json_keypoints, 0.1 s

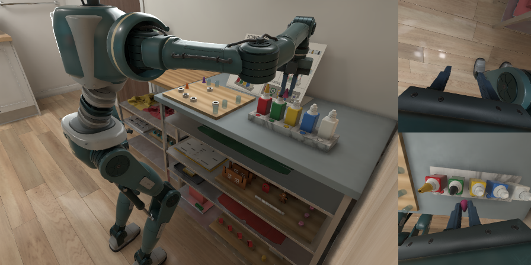R 448 -485 1015, -1 1 -100, 31 -95 -1, 15. L 143 290 462, -1 0 -100, -1 -100 0, 61. Base. Camera -311 -790 1309, 61 59 -53, 70 -71 1
{"right": {"points": [449.7, -485.5, 1134.5, 442.9, -468.0, 1014.7, 453.8, -501.6, 1014.4]}, "left": {"points": [145.0, 290.4, 582.0, 143.1, 249.2, 462.2, 143.8, 330.5, 461.8]}, "base": [0.0, 0.0, 0.000]}

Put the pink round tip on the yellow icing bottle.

{"right": {"points": [469.6, -511.1, 1139.5, 464.1, -496.1, 1019.5, 473.3, -526.5, 1019.5]}, "left": {"points": [145.0, 290.1, 582.3, 143.3, 248.8, 462.6, 143.9, 330.2, 462.1]}}
